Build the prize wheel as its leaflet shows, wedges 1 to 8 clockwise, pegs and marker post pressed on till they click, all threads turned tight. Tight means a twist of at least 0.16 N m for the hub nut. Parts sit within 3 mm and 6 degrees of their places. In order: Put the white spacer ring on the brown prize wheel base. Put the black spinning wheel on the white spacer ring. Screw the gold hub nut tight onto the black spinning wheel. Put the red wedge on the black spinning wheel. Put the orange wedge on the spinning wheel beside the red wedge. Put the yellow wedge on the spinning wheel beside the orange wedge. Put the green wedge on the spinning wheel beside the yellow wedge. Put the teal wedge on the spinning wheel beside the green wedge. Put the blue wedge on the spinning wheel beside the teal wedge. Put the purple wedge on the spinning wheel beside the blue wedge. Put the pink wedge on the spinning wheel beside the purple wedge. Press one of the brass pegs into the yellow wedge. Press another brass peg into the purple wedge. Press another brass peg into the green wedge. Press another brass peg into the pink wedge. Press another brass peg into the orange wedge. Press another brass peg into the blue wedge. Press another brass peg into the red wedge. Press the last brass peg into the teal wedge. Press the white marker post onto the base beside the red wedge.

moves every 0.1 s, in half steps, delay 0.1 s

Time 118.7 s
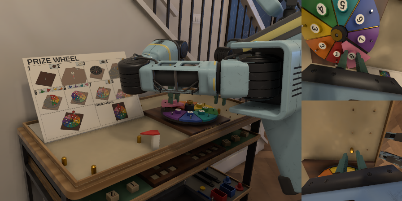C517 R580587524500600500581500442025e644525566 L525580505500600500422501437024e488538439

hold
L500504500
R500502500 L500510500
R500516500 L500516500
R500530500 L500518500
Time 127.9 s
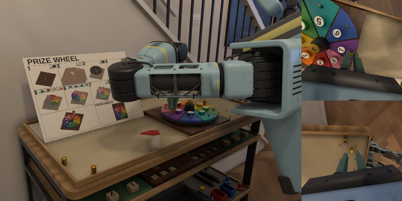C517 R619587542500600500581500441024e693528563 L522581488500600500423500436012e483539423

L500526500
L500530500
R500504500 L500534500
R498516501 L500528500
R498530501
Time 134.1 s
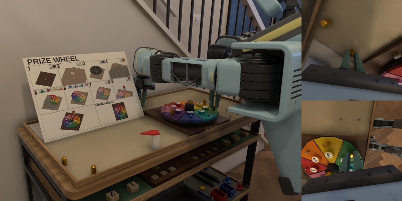C517 R567583501500600500581500442012e620522556 L489594533492597478594499465013e511538470

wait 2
R500502500500500500507
R500504500500500500510
R500504500500500500508
R500500500 L500498500
R500484500 L500492500
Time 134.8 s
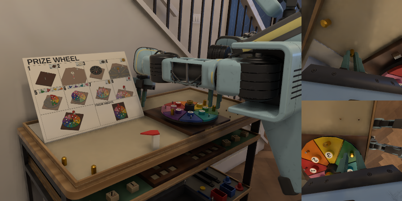C517 R567583501500600500581500442022e620523556 L489594533492597478594499465013e511538470

R506468506 L500484500
R531464529e544476522 L500472500
R560466556500500500503e580478539 L502458499
R581480574 L510428493500494500500
R589496581 L520408482500484500500e476452477
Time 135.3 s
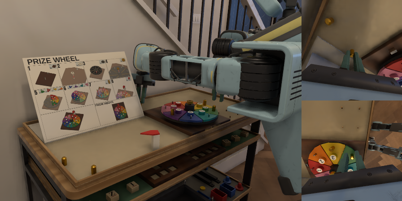C517 R574576507500600501581500442024e629518560 L489588533492597478594499465013e511535470

R587508576 L537420464503468501500e457454458
R577512570 L554446444502454499500e445458436
R577514570 L567472430501442497500e445458428
R582518576 L576500422499434498500e452456428
R587522580 L578522421496436497500e459472433
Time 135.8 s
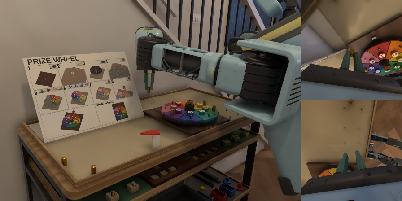C517 R596577528500600500581500442024e662522568 L501571521499598479600500498013e499522457

R587526580500500500500 L566534433496446497500e469494446
R581528574 L547532452496460497500
R568528563 L527524474498476496500
R550524546 L512516489499488498500
R527518524
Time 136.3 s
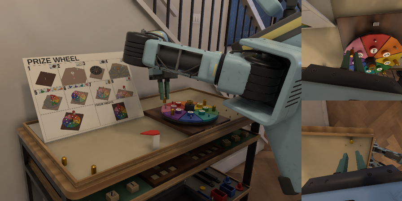C517 R618584548499600500581501442024e694528563 L516577506510597478592500540013e491520444

R510512510
R502506504
hold
hold
L503506501
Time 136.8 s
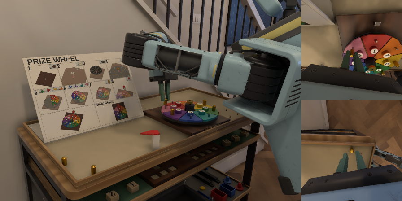C517 R622587552500600500581500442024e699530561 L516578506511597478591499542013e491520444

L504510500
L503516501
L500518500
L501522497
L503526496
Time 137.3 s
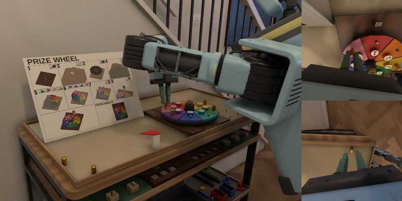C517 R622587552500600500581500442024e699529561 L517581506510597478591500542013e491522444

L503532496
R500504500 L503536496
R499516503 L503536496
R499528503 L503526496
R498532501 L503516496
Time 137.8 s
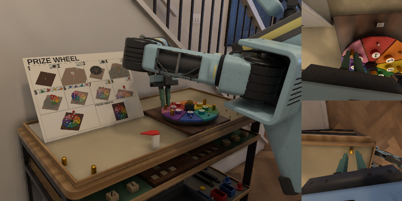C517 R622589551500600500581501442024e699530561 L517584506510597479591500542013e491524444

R496526502 L502506499
R498516501 L502498499
R500508500 L500490500
hold
L500496500
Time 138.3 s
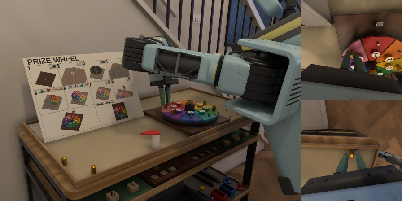C517 R622594552500600500581500442024e698532561 L517583506510597478591500542013e491523444

R500500500498502501476
hold
R500500500500500500500
hold
hold
hold
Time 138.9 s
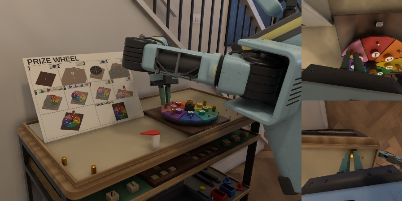C517 R622594552499600500581500441012e698532561 L517582506510597478591500542013e491523444

L500502500500500500507
L500504500500500500510
L500504500500500500508
L500500500
R500494500 L500484500
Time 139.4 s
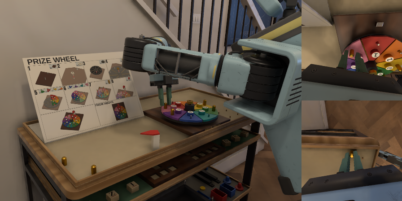C517 R622594552499600500581500441012e698532561 L517583506510597478591500542021e491523444

R500484500e500490500 L499466494e500478491
R495472498e495482503 L492450461505500502500e482466455
R485466494 L484444424512500505500
R452458483 L478452396515500506500
R416452475 L475462382515500506500
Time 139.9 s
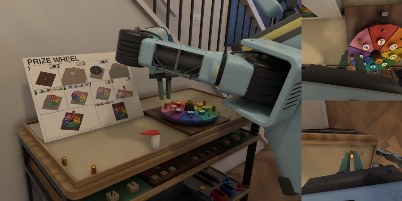C517 R619588551499600500581500441012e697529562 L515572495508598484591500541021e487518434

R390460469 L472474377515500508500
R379470465e363476524 L473482378515500508500
R374476461e361474512 L477492394515500506500
R374480461 L483500418511500503500
R375488463 L490508448
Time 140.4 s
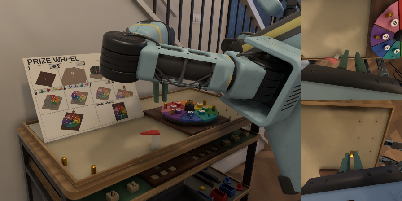C517 R588578542500600500581500441012e664523568 L508567464501600499591499541021e483518395

R375492463 L496512475501500502500
R374492464 L498506492
R378496464e384494458
R394502469
R417506477
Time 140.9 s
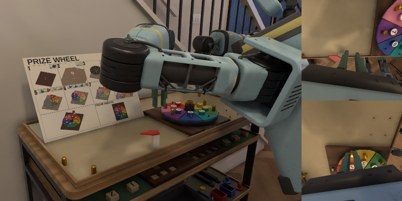C517 R555577531500600499581499441012e629521561 L507569459500600500591500541021e484521386

R449506486
R477510494
R491506500
hold
hold
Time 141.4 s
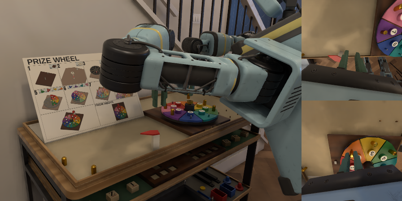C517 R545578528500600500581500441012e617523555 L507568459500600501591500541021e484522386

hold
R500504500
R502510499
R502516499
R501520502
R501524502
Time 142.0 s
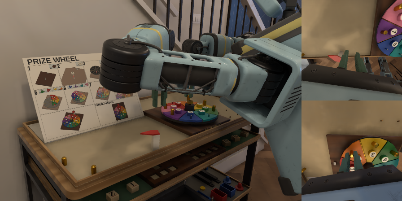C517 R545580528499600500581500441012e617524555 L507568459500600501591500541021e484522386

R500528500
R500532500
R500538500
hold
L496502502
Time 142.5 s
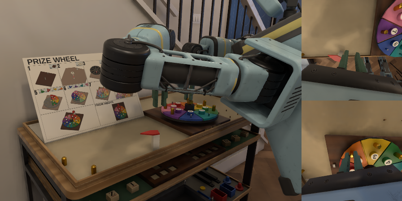C517 R545584529499600500581501441013e617526555 L508568458500600501591500541021e484522386

R503516501
R503504501
R502496499
R502490499
R502490499
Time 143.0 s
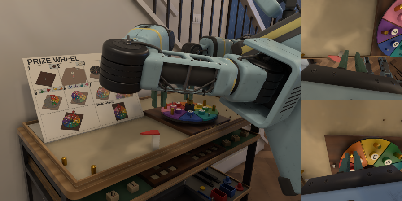C517 R545583528500600500581500441012e617526555 L507568459500600500591500541021e484522386

R501494502
hold
hold
R500500500500500500507
R500504500500500500510
R500504500500500500508
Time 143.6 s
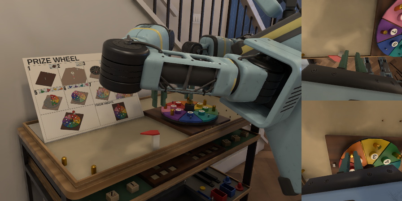C517 R545582528500600500581500441013e617525555 L507568459500600501591500541021e484522386

R500500500 L499500498
R500484500 L489502488
R506466506 L477506474500500500503
R532450533 L455514451
R560446561 L435518431
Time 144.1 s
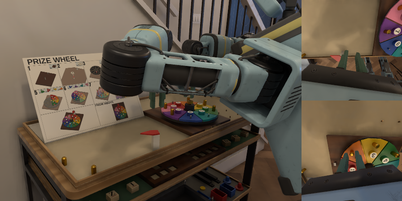C517 R545579529500600500581500441021e618524555 L505569456500600500591500541024e485523382

R581454582e591472542 L426520417
R588466587 L420522411
R580478580 L417524411
R564488563 L417524411
R538496541 L417526411
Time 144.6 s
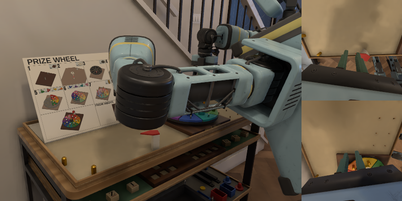C517 R565568549499600500581501441021e641518565 L485575434500600501591499541024e496531359

R519502522e515502506 L416528411e540518456
R507504508e507500501 L416528411e535518468
L422528415e525512475
R500500500 L433528427e518506483
L447528444e510502490
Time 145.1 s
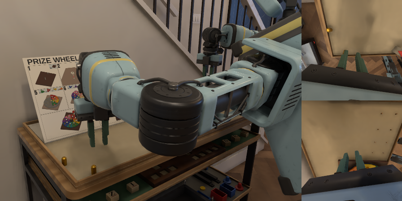C517 R571568555499600500581501442021e647519566 L462582409500600501591499541024e506535347

L467520468e504504498
L484514484e500502500
hold
hold
L500500500
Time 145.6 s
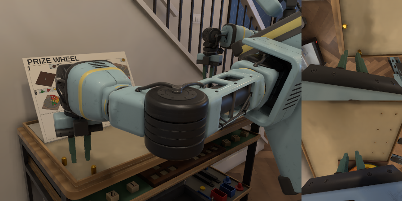C517 R571568555499600500581501441021e647519566 L454587401500600501591500541024e508536346

hold
L503500501
L522496506
L538494511
L537498510
